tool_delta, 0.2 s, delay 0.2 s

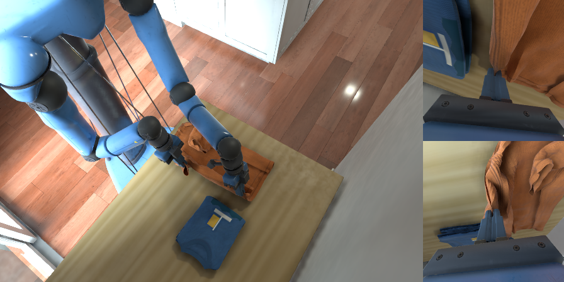R -161 1039 452, 36 92 -16, 55 -7 83, 3. L 54 1083 350, 17 92 -35, 53 21 82, 3. Base. Camera 1135, -4 89 46, 100 5 0

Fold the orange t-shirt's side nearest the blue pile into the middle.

R500537497500500500498 L498517494517502495497 B500500500
